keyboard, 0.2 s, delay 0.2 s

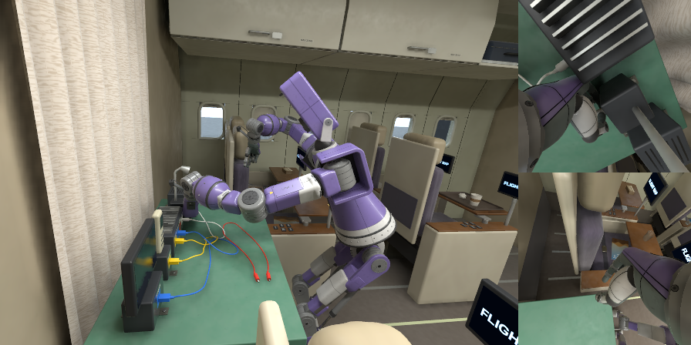R -43 376 1382, -29 93 -25, 34 34 88, 13, tips 15 27 124, 15 67 125, 6 44 74, -10 40 66. L -290 529 1119, -20 42 89, -5 -91 42, 0, tips 13 -37 104, 18 -58 109, 7 -45 63, -10 -43 56. Base. Camera 569, 2 29 96, 100 -6 0

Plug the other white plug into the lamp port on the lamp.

R> x1 L> z8 thumb 1 5 1 index 0 -5 -1 middle 0 0 2 ring 0 1 2
